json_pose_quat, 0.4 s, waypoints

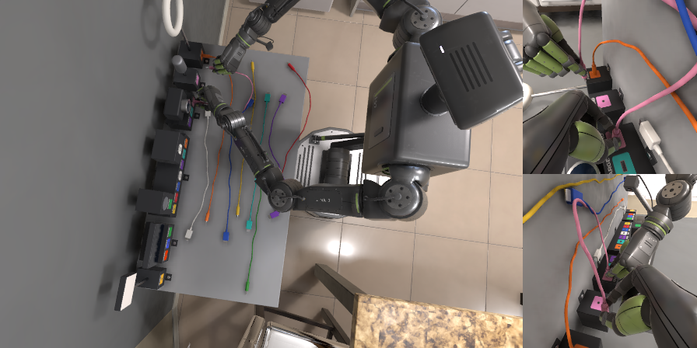R 609 -205 78, 79 6 -60, -4 100 5, 0, tips 14 36 125, 16 58 127, 6 44 67, -10 41 59, -21 41 54. L 655 -80 49, 81 3 -59, -5 100 -2, 0, tips 15 -36 124, 16 -56 126, 7 -45 63, -10 -43 56, -22 -41 51. Base. Camera 373 306 1131, 2 -14 -99, -99 -14 1
{"right": {"position": [0.609, -0.205, 0.078], "rotation": [0.444, -0.007, 0.895, 0.030], "gripper": 0.000, "thumb": [0.014, 0.036, 0.125], "index": [0.016, 0.058, 0.127], "middle": [0.006, 0.044, 0.067], "ring": [-0.010, 0.041, 0.059], "little": [-0.021, 0.041, 0.054]}, "left": {"position": [0.655, -0.080, 0.049], "rotation": [0.455, -0.027, 0.890, 0.005], "gripper": 0.000, "thumb": [0.015, -0.036, 0.124], "index": [0.016, -0.056, 0.126], "middle": [0.007, -0.045, 0.063], "ring": [-0.010, -0.043, 0.056], "little": [-0.022, -0.041, 0.051]}, "base": [0.000, 0.000, 0.000]}

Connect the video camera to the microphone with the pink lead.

{"right": {"position": [0.609, -0.202, 0.077], "rotation": [0.444, -0.006, 0.896, 0.029], "thumb": [0.015, 0.044, 0.122], "index": [0.017, 0.049, 0.124], "middle": [0.006, 0.044, 0.066]}, "left": {"position": [0.648, -0.075, 0.065], "rotation": [0.455, -0.028, 0.890, 0.006], "gripper": 0.007, "thumb": [0.015, -0.030, 0.124], "index": [0.016, -0.062, 0.125], "ring": [-0.010, -0.043, 0.057]}, "base": [-0.001, 0.000, 0.000]}
